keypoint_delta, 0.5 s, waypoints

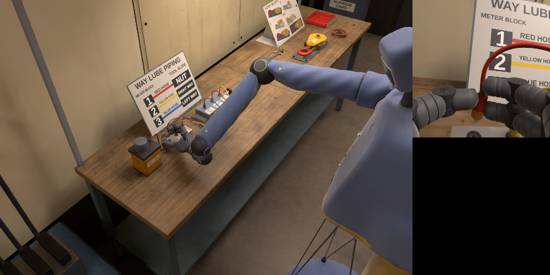R -223 1191 1326, -70 3 71, 71 -9 70, 4, tips 0 -15 158, 15 11 160, -15 13 160. Base. Camera 1294, -2 68 73, 100 2 0

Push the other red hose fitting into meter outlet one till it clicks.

R500517500504492502498492496t500513492i500489494m500487493 B500500500
